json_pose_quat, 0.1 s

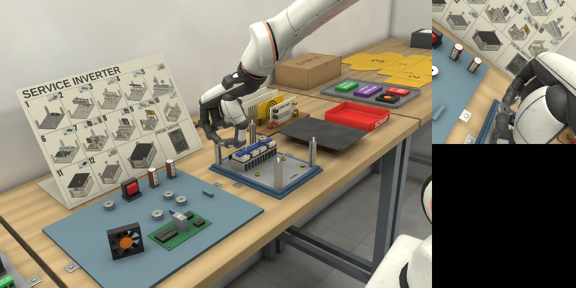R 600 -91 83, 0 -1 -100, 100 -10 0, 7, tips 25 46 154, 25 85 156, 9 64 89, -15 61 79, -31 60 72. Base. Camera 9 607 512, 60 -68 -42, -77 -63 -7
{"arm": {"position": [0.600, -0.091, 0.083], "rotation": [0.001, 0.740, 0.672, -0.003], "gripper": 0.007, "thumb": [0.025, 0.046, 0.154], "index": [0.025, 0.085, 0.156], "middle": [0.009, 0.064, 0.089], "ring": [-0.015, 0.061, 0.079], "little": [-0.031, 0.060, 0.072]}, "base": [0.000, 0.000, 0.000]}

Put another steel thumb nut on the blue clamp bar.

{"arm": {"position": [0.594, -0.108, 0.085], "rotation": [0.001, 0.701, 0.713, -0.003], "gripper": 0.000, "thumb": [0.025, 0.053, 0.152], "index": [0.026, 0.078, 0.153], "middle": [0.009, 0.063, 0.089], "ring": [-0.015, 0.062, 0.079], "little": [-0.030, 0.059, 0.073]}}
